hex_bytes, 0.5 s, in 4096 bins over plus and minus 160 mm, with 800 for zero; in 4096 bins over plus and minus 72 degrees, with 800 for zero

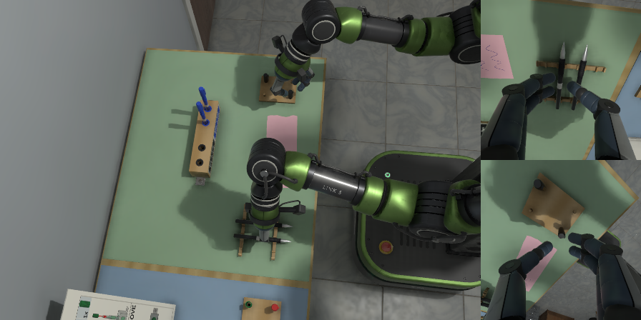R 38 1075 579, 0 100 0, 84 0 54, 24, tips 0 -21 146, 12 19 146, -12 19 146. L -32 1093 238, 0 100 0, -12 0 -99, 18, tips 0 18 146, 12 -17 147, -12 -17 146. Base. Camera 1145, -8 94 34, 100 9 0

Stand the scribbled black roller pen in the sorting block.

7F97FC80A800800800D078008008008008008008008008007F6802817800800800DC0800800800800800800800800800800800800
